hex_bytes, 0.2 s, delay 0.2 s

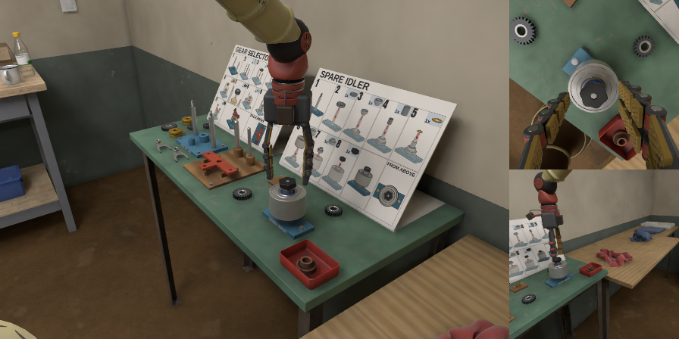R 58 413 768, 0 100 0, 98 0 -21, 66. Camera 548, -2 47 88, 100 3 0

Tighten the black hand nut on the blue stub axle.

81D7EE6FB8A198F7D6616
